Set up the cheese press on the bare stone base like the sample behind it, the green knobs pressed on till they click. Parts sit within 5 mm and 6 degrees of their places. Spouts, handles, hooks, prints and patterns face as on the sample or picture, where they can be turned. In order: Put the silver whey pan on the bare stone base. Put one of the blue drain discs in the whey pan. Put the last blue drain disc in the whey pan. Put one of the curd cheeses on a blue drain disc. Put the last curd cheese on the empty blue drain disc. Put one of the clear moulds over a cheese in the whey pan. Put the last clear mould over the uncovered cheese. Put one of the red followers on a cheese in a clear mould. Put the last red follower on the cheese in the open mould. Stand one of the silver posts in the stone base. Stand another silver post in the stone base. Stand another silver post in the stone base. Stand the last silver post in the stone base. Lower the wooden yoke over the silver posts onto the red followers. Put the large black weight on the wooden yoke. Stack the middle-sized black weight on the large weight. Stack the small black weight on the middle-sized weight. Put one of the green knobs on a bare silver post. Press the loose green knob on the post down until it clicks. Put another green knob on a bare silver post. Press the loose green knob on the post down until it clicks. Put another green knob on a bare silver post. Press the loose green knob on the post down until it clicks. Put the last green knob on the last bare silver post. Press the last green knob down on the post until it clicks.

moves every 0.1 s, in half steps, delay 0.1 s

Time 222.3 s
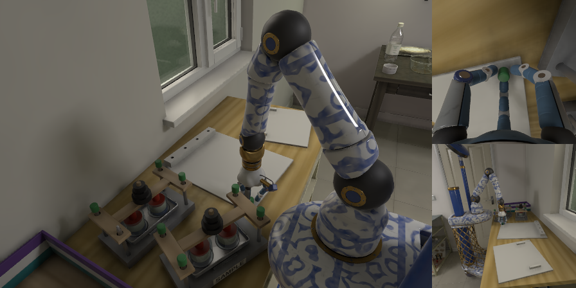C535 R523675422500600500402500482024t500480646i518510647m483510647e536537397

Rt500504500i496497500m505497500
Rt500501500i499499500m502499499
Rt500503498i495497497m506497496
Rt500507497i491495495m510494494
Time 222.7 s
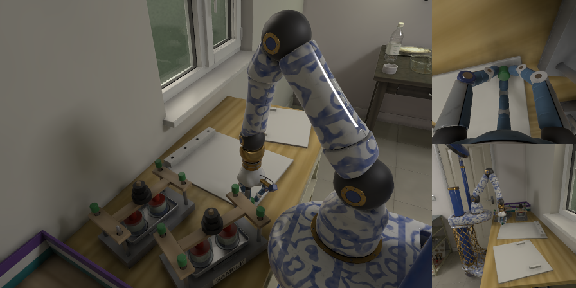C535 R523675422500600500402500482019t500482647i516509647m486508648e536536397

Rt500509496i488494494m512493494
R500496500i489495494m511494494
R500480500
R498458500m510494494
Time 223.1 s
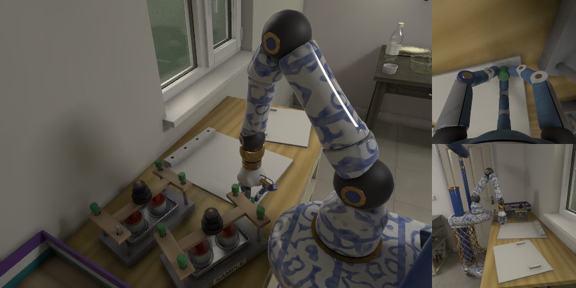C535 R523675422500600500402500482017t500482646i515509646m487507646e536536397

R494432499i490494495
R487412499
R476406495
R464410494
